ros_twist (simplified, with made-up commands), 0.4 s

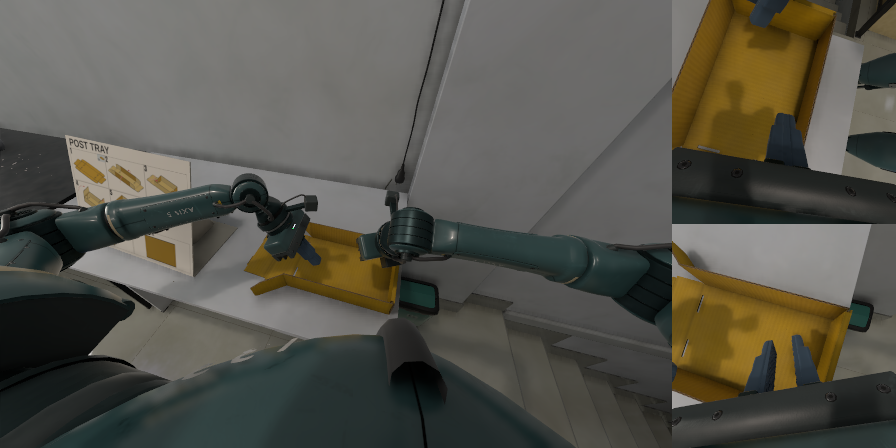R 448 11 101, 46 21 -86, 44 -90 1, 20. L 387 142 101, 1 -53 -84, -100 -4 1, 0. Base. Camera 107 20 535, 67 17 -72, 25 -97 0

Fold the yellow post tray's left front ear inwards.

right_twist: {linear: {x: 0.000, y: 0.074, z: -0.041}, angular: {x: -0.02, y: 0.07, z: 0.73}}
right_gripper: {position: 0.020}
left_twist: {linear: {x: -0.094, y: 0.095, z: -0.004}, angular: {x: -0.08, y: -0.01, z: 0.04}}
left_gripper: {position: 0.000}
cmd_vel: {linear: {x: 0.000, y: 0.000}, angular: {z: 0.000}}
